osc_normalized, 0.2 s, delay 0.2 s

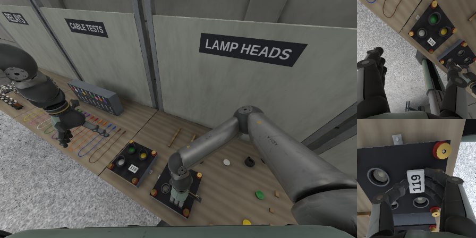R 276 -12 92, -1 0 -100, -89 46 1, 29, tips 0 -24 144, 23 23 146, 0 23 147, -23 23 147. L 425 380 390, -1 0 -100, 17 -98 0, 126, tips 0 76 145, 23 -74 147, 0 -74 147, -23 -74 147. Base. Camera 135 0 801, 69 -1 -73, -1 -100 0

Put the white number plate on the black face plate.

[-0.012, -0.006, -0.020, 0.000, 0.000, 0.000, 0.78, 0.000, 0.000, 0.000, 0.000, 0.000, 0.000, 0.000, 0.000, 0.000, 0.000, 0.000, 0.000, 0.000, 0.000, 0.000, 0.000, 0.000, 0.000, -1.00, 0.000, 0.000, 0.000, 0.000, 0.000, 0.000, 0.000, 0.000, 0.000, 0.000, 0.000, 0.000, 0.000, 0.000, 0.000]
